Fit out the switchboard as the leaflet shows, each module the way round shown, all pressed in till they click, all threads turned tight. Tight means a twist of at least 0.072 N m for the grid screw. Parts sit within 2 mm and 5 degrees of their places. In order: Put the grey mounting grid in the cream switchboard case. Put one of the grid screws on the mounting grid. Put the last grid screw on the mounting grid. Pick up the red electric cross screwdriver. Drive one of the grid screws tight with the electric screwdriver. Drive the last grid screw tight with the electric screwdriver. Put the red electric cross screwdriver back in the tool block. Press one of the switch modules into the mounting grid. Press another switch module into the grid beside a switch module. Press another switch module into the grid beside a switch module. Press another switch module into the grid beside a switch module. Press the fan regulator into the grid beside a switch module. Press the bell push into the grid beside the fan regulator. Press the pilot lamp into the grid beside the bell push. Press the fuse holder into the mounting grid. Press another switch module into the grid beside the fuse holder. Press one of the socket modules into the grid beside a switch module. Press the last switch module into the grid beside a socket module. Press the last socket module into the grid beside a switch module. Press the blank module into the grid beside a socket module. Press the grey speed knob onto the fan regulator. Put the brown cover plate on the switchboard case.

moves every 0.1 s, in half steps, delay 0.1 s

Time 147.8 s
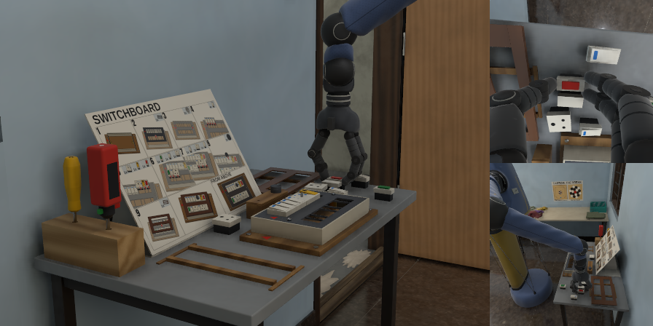C513 R557607658500600500586500450041t500466677i515529679m485530678e645455652

Rt500509498i500495498m500496499
R500492498t500509498i500493498m500494499
R500474498
R499452494
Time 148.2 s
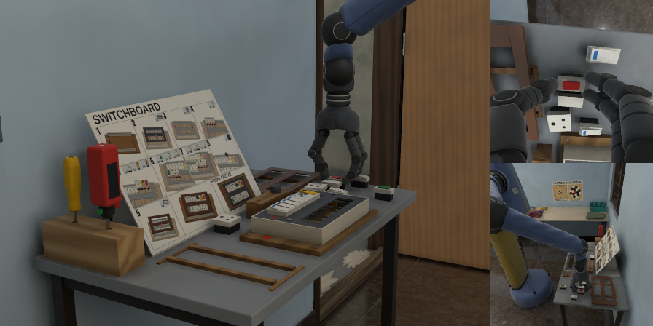C513 R557607658500600500586500450040t500468677i515530678m485530678e645455652

R494440480e503476503
R488440462
R474452436
R467468416500502498500
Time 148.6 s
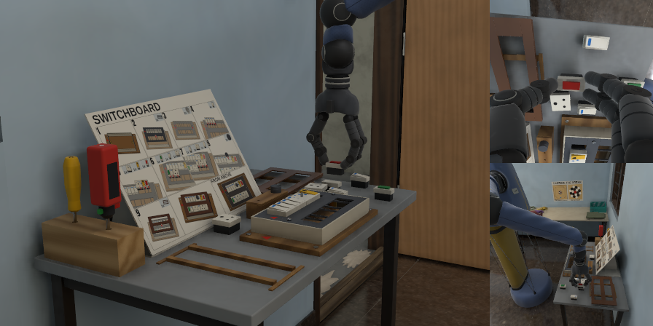C513 R556596655500600500586500450039t500468677i515530678m485530678e647450653

R465476405e456498496
R465476403e454494495
R463476403
R463476403
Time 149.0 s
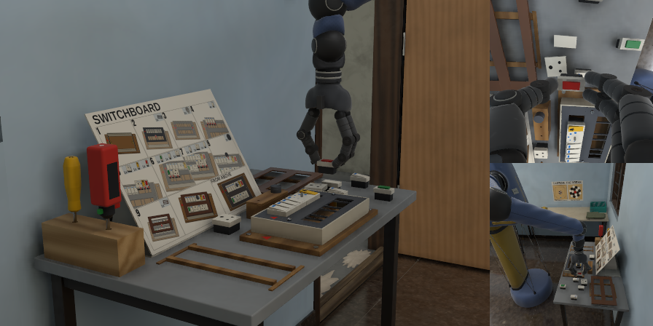C513 R548590633500600501586500449039t500468677i515530678m485530678e640448652

R463476405498502500500
R465480412
R472492426e449506488
R480506444e461506491
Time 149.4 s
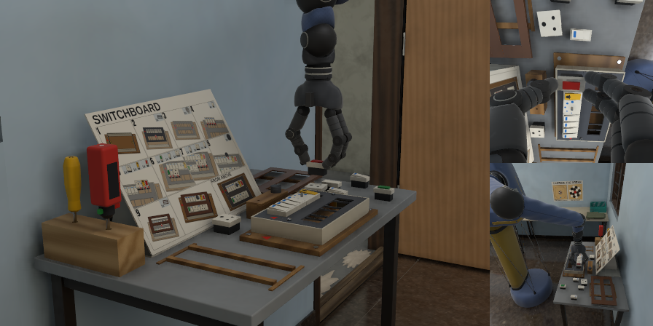C513 R541586616500600500585500448039t500468677i515530678m485530678e629448650

R489522467
R497530485
R499516496
R500504498
